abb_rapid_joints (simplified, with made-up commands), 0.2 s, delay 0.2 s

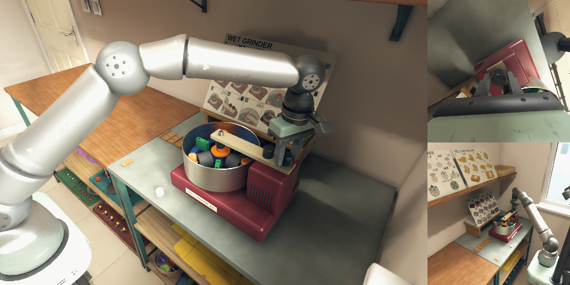R joints 20 48 -36 58 27 81 -115, 562 -391 1075, 0 0 -100, -90 43 0, 38. Torso joints 538. Base. Camera 64 -556 1494, 62 50 -60, 63 -78 0
MoveAbsJ [20.0,48.2,-36.2,57.5,26.6,81.4,-114.8], v10, fine, tool0;
g_MoveTo 37.8;
Set_torso [537.6];
Set_base [0.0,0.0,0.0];

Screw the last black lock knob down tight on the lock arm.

g_MoveTo 0.0;
Set_base [0.0,-0.3,0.0];
